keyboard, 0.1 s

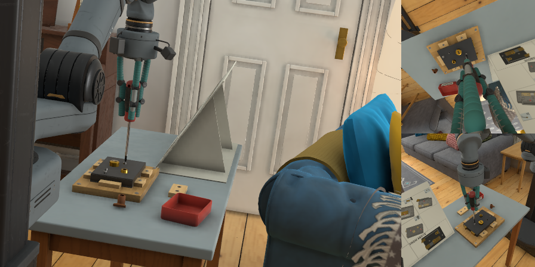R -128 358 1572, 0 100 -1, -27 1 96, 28. Camera 529, 3 24 97, 99 -12 0

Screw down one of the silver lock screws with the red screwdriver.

> x28
